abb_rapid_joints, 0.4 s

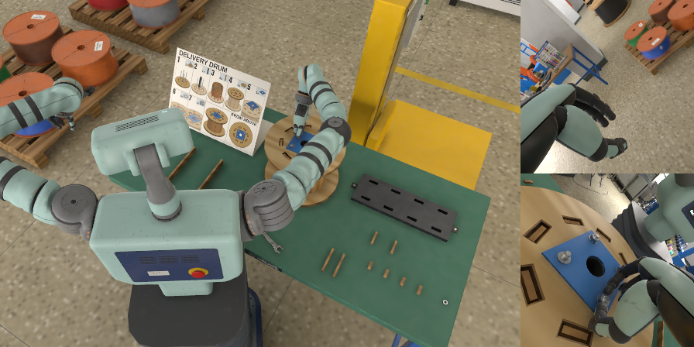R joints 73 59 -73 58 -118 141 -13, 468 -361 193, 1 1 -100, -90 44 0, 7, tips 15 25 90, 17 52 92, 6 38 53. L joints 102 93 -87 125 122 -127 161, 399 376 348, 0 0 -100, -41 -91 0, 27, tips 13 -20 104, 18 -59 105, 3 -59 105. Torso joints 346. Base. Camera -466 -208 1289, 57 -1 -82, -3 -100 -1
T_ROB_R: MoveAbsJ [72.8,59.2,-73.1,57.8,-118.1,141.3,-13.4], vmax, fine, tool0;
T_ROB_R: g_MoveTo 7.4;
T_ROB_R: Set_thumb [15.5,25.1,89.5];
T_ROB_R: Set_index [16.6,52.1,92.0];
T_ROB_R: Set_middle [5.6,37.9,52.7];
T_ROB_L: MoveAbsJ [101.8,93.1,-87.1,125.5,122.0,-127.4,160.5], vmax, fine, tool0;
T_ROB_L: g_MoveTo 26.5;
T_ROB_L: Set_thumb [12.6,-20.0,104.0];
T_ROB_L: Set_index [17.8,-58.9,105.1];
T_ROB_L: Set_middle [3.3,-59.3,105.1];
Set_torso [345.7];
Set_base [0.0,0.0,0.0];

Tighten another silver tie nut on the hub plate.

T_ROB_R: MoveAbsJ [82.5,57.2,-90.3,62.9,-124.0,142.7,-40.9], vmax, fine, tool0;
T_ROB_R: g_MoveTo 7.2;
T_ROB_R: Set_thumb [15.5,25.9,90.5];
T_ROB_R: Set_index [15.5,54.2,92.0];
T_ROB_R: Set_middle [5.6,36.3,58.9];
T_ROB_L: MoveAbsJ [101.9,93.1,-87.1,125.6,122.1,-127.5,160.6], vmax, fine, tool0;
T_ROB_L: g_MoveTo 26.6;
T_ROB_L: Set_thumb [12.7,-19.9,104.0];
T_ROB_L: Set_middle [3.4,-58.8,105.1];
